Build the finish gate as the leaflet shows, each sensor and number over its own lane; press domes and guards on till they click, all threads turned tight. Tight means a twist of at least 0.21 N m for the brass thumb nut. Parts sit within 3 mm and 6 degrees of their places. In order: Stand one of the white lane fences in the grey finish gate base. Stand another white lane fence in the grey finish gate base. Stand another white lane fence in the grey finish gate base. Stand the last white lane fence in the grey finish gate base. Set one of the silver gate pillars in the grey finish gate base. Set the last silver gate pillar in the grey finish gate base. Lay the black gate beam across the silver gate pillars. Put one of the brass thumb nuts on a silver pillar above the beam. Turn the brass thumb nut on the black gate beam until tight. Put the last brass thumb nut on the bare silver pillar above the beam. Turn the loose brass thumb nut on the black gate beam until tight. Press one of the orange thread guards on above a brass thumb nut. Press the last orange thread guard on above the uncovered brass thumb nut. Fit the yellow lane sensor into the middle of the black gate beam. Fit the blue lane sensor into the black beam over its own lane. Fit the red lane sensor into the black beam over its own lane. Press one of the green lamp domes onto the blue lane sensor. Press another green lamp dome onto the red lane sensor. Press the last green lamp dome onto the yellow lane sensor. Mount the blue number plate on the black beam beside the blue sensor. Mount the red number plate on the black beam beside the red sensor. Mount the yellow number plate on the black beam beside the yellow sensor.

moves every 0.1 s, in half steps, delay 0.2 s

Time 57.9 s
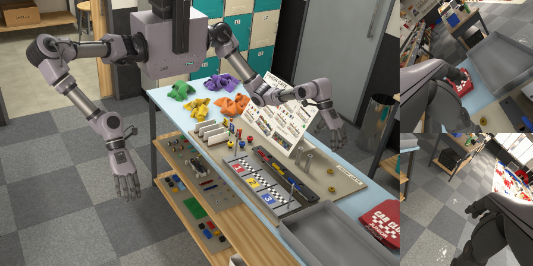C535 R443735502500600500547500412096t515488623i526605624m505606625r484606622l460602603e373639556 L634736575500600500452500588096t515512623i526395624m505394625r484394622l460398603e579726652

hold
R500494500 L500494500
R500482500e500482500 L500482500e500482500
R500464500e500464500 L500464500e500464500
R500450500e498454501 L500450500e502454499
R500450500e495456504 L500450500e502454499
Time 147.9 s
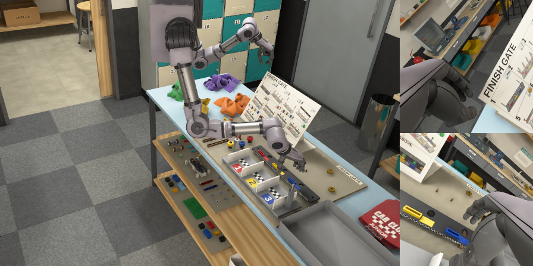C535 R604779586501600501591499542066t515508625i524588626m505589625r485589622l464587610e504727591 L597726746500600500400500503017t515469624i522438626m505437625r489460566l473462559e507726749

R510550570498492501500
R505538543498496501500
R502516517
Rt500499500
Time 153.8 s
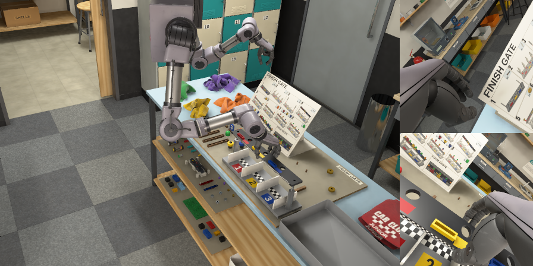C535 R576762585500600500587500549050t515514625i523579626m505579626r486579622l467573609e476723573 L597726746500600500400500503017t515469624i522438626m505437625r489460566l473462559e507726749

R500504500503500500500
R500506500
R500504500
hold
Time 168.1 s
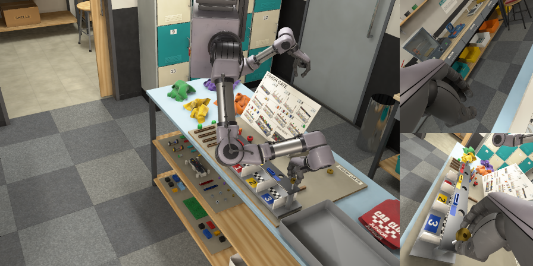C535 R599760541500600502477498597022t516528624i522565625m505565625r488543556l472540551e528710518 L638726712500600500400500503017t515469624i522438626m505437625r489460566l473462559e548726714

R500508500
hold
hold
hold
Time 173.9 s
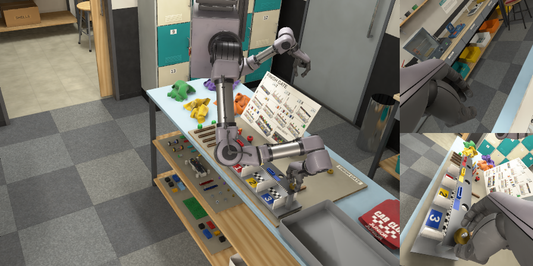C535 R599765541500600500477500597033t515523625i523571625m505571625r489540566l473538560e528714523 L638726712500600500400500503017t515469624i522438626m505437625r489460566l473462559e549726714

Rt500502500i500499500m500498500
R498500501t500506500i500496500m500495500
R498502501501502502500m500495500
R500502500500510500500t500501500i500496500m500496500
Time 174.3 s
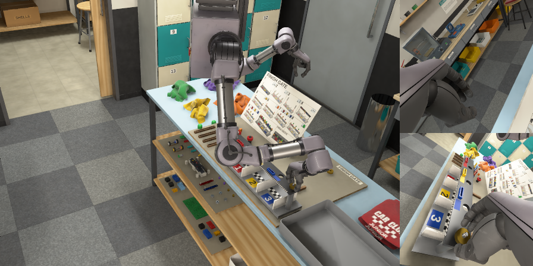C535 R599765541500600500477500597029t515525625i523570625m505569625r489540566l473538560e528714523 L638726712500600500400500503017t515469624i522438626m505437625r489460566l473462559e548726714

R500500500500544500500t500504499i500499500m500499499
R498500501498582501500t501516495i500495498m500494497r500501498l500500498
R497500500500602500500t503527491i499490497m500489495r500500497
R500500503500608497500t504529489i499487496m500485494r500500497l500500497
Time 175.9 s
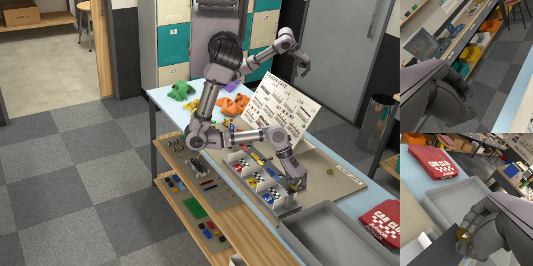C535 R599766541500600501560501420022t515528624i522565625m505565625r488542556l473539551e505730574 L638726712500600500400500503017t515469624i522438626m505437625r489460566l473462559e548726714

R502498499498610501500t501511497
R500498500498604501500t501514496i500495499m500493497
R500498500497564503500t502518495i499493498m500490496
R500498500497526503500t502520494i499492498m500489496
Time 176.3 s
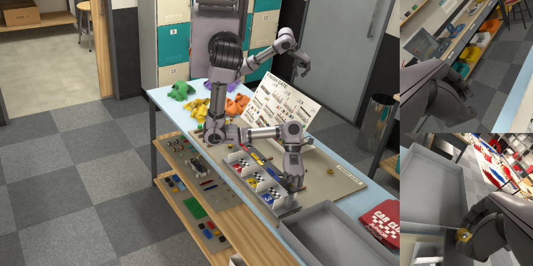C535 R600766541500600500479501402022t515529624i522565625m505565625r488543556l472540551e524732582 L638726712500600500400500503017t515469624i522438626m505437625r489460566l473462559e548726714

Rt502520494i499491498m500488496
hold
Rt502514496i500494498m500491497
Rt501505499i500498499m500497499
R500498500500492500500t500499500i500501500m500501500
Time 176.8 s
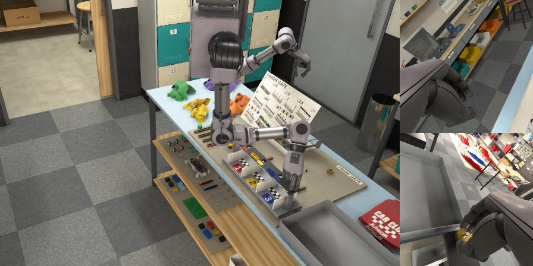C535 R600766541500600500474500403021t515529624i522565625m505565625r488543556l472540551e528732583 L638726712500600500400500503017t515469624i522438626m505437625r489460566l473462559e548726714

R500500500500454500500
R500502500501416502500i500501500m500501500
R497502503501396502500t500500499i500501500m500501500
R498500501502390499500t499498500i500503500m500503500
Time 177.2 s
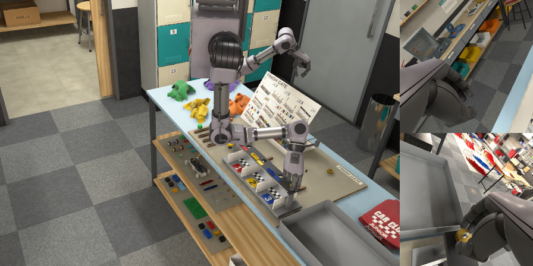C535 R600766541499600500496500400025t516527624i522566625m505567626r488543556l472540551e520732583 L638726712500600500400500503017t515469624i522438626m505437625r489460566l473462559e549726714

R498500501502390499500t499497500i500504500m500504499
R500498500502390499500i500503500
R500498500502390499500t500498500i500501500r500498504l500499503
R497498500503392497500r500497506l501498505
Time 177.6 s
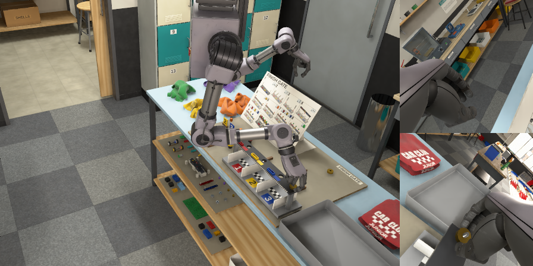C535 R600766542498600499569501428031t515525624i523570625m505570625r488543556l472540551e502729569 L638726712500600500400500503017t515469624i522438626m505437625r489460566l473462559e548726714

R498500501504390499500r500497507l501498506
R498500501503390500500r500499506l500499505
R498498501504390499500r500500504l500500504
R497498500504390499500
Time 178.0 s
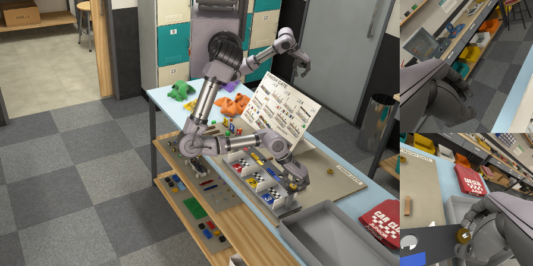C535 R599766542499600498599501510032t515523624i523570625m505571625r489540563l473538557e495716534 L638726711500600500400500503017t515469624i522438626m505437625r489460566l473462559e549726714

R499498496504392502500r500500501
R502500499504394502500r500500501
R502498499504392502500i500501500
R500498500504388502500
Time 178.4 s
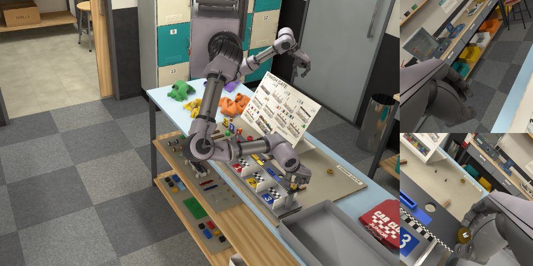C535 R599766541499600498569502572032t515523624i523570625m505571625r489540565l473538559e507701512 L638726711500600500400500503017t515469624i522438626m505437625r489460566l473462559e549726714

R501498502504390502500
R501498502503398503500
R501496502501434502500
hold
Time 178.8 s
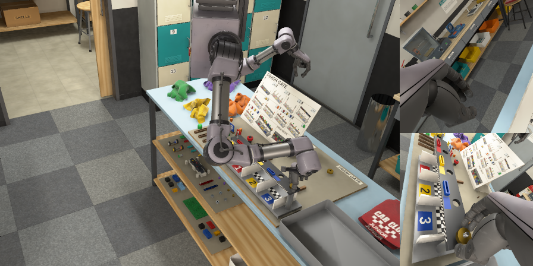C535 R599766541500600500487500599033t515523624i523571625m505571625r489540566l473538559e526713521 L638726712500600500400500503017t515469624i522438626m505437625r489460566l473462559e548726714

R497500497500496503500
hold
R501500502
Rt500501500i500499500m500499500
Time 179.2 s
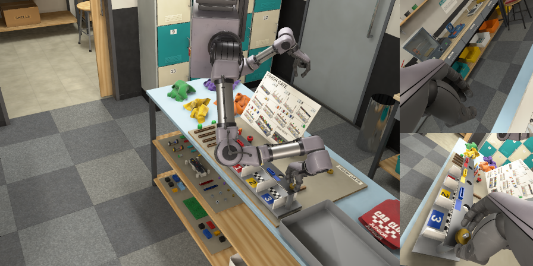C535 R599766541500600500476500597033t515523624i523571625m505571625r489540566l473538559e529714523 L638726712500600500400500503017t515469624i522438626m505437625r489460566l473462559e548726714

Rt500504500i500496500m500496500
R500502500500502500500
Rt500504500i500496500m500496500
R500500500500510500500t501500500i500501500m500501500
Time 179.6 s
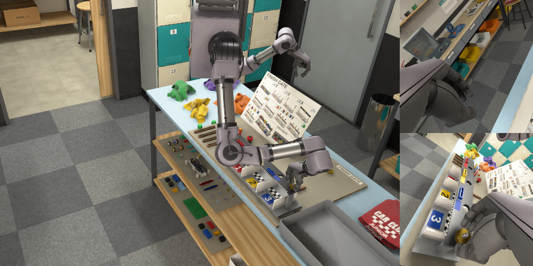C535 R599766541500600500477500597028t515526624i522568625m505568625r489540566l473538559e529715524 L638726712500600500400500503017t515469624i522438626m505437625r489460566l473462559e548726714

R500500500499546498500t501511498i500496499m500496499r500500499l500500499
R498500501499582498500t503526491i499488497m500489496r500500497l500500497
R497500500500602500500t505540481i498481493m500482492
R498500504502608499500t506537482i498481493r500500497l500500498
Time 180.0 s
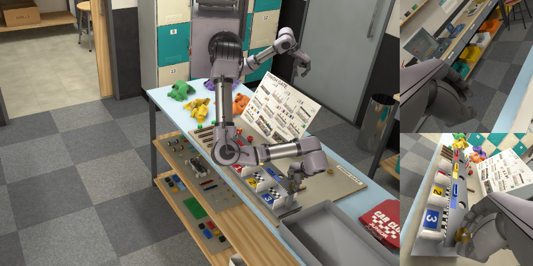C535 R599766541499600499519501598021t513530624i522566625m505565624r489540564l473538557e520709517 L638726711500600500400500503017t515469624i522438626m505437625r489460566l473462559e548726714

R498500504500608497500t506535484i498481493m500484493r500500497l500500498
R500500506500606497500t506531487i499482494m500486494l500500498
R500498506500608497500t506527490i499485496m500488496r500500497l500500498
R502498506500610497500t506522492i499488497m500491497l500501498
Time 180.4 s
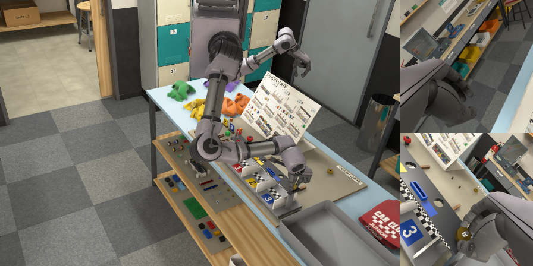C535 R599766541498600499578502563020t512530624i522565625m505564624r489540561l473538555e503702514 L638726711500600500400500503017t515469624i522438626m505437625r489460566l473462559e548726714

R502500506500610497500t506517495i499491498m500493498r500501497l500501498
R504500505497612497500t505513496i499493498m500495498r500501497l500501498
R503498503497608500500t504510498i500495499m500497499l500501498
R503498503497610500500t503509498i500496499m500499500r500501499
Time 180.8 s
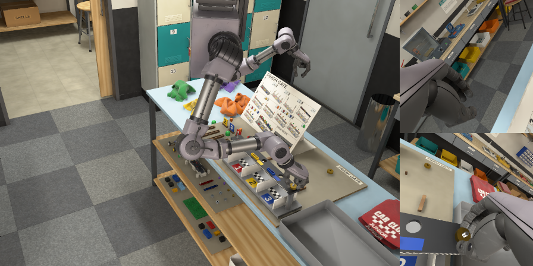C535 R599766541499600500597501478021t514529624i522566625m505564624r488541557l473539552e494720542 L638726711500600500400500503017t515469624i522438626m505437625r489460566l473462559e548726714

R503500503497612500500i500495499m500498499l500501499
R503500503497610500500t503512497m500497499r500502499
R504500502497612500500i499493498m500496498
R504498502498608501500t503514496i499492498m500495498
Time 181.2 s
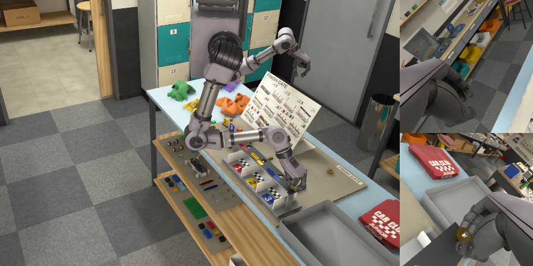C535 R599766541500600501550501413022t515529624i522566625m505565625r488543556l472540551e505730575 L638726712500600500400500503017t515469624i522438626m505437625r489460566l473462559e548726714

R504498502498608501500t503515496
R504498499498602501500t503516495i499491497m500494498
R504498499497566503500t503517495
R503498500497524503500t504516495
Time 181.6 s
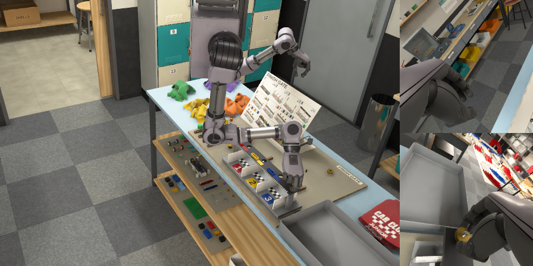C535 R599766541500600501484501401021t514529624i522566625m505564624r488543556l472540551e525732583 L638726712500600500400500503017t515469624i522438626m505437625r489460566l473462559e548726714

Rt504517495
R502498499500500500500
Rt504518494i499490497m500493497
Rt503514496i499492498m500495498
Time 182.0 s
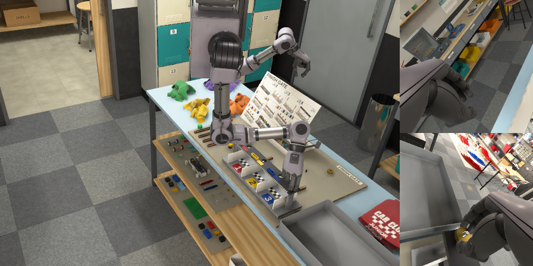C535 R599766541500600500474500403021t514529624i522566625m505564624r488543556l472540551e528732583 L638726712500600500400500503017t515469624i522438626m505437625r489460566l473462559e548726714

Rt501505499i500497499m500498499
R503498497500492500500t500499500i500501500m500501500
R503498500500454500500
R503500500500416500500i500501500m500501500
R498502501500396500500t501500500i500501500m500501500
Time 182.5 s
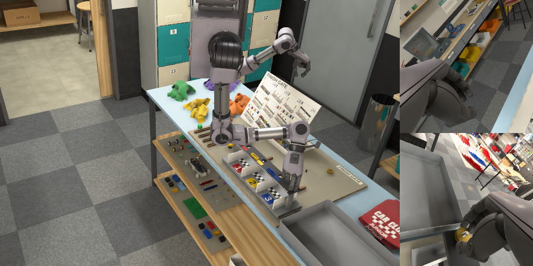C535 R600766541499600500488500401025t514527624i522567625m505566625r488543556l472540551e524732583 L638726712500600500400500503017t515469624i522438626m505437625r489460566l473462559e548726714

R500500500502390499500t500497500i500503500m500503500
R498500501502390499500t500497500m500503500
R498500501502392499500t499497500
R498500501502392499500t500499500i500499500
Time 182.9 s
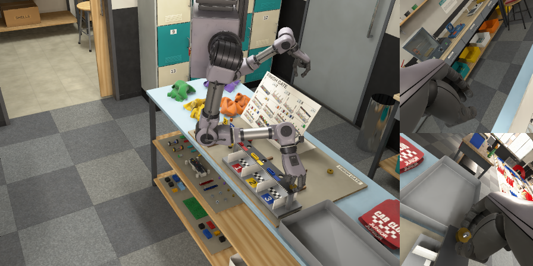C535 R600766542499600500562500421030t515525624i523570625m505569625r488543556l472540551e505730575 L638726712500600500400500503017t515469624i522438626m505437625r489460566l473462559e548726714

R499498498502392499500t500499500i500499500r500498504l500499504
R497498500503390500500i500501500m500501500r500499505l501498505
R497500500503390500500i500501500r500499505l501498506
R498500501503392500500r500499505l500499504
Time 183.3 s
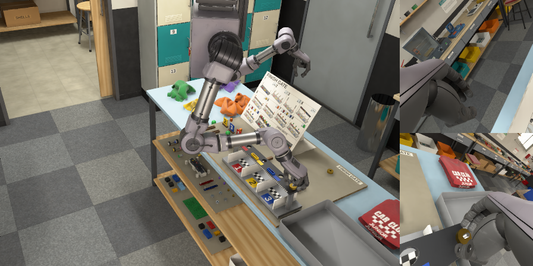C535 R599766542499600498600501491031t515524624i523570625m505570625r488542559l473539554e494720543 L638726712500600500400500503017t515469624i522438626m505437625r489460566l473462559e549726714

R499500498504392502500r500499505l500500503
R499500496504392502500r500499504l500500502
R499500496504390502500
R499498498503392503500r500499501
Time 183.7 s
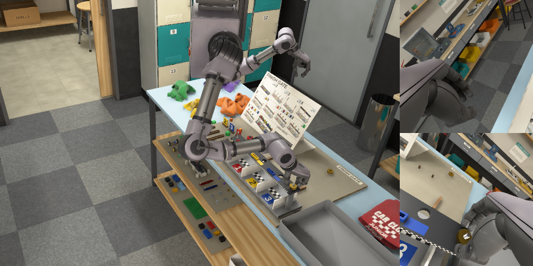C535 R599766542500600498576501566032t515523624i523571625m505571625r489541565l473538559e503703515 L638726711500600500400500503017t515469624i522438626m505437625r489460566l473462559e549726714

R502496499503390503500
R502498499503390503500
R500498500503398503500
R500498500503434503500
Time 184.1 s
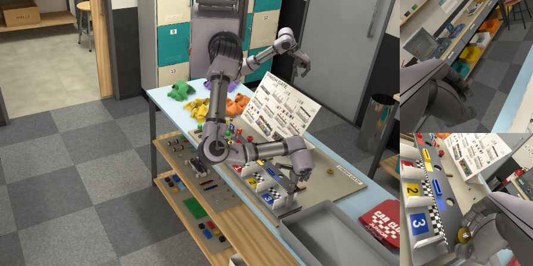C535 R599766541501600499516501599032t515523624i523571625m505571625r489540566l473538559e521709518 L638726711500600500400500503017t515469624i522438626m505437625r489460566l473462559e549726714

R500498500
R499500498498496504500
hold
hold
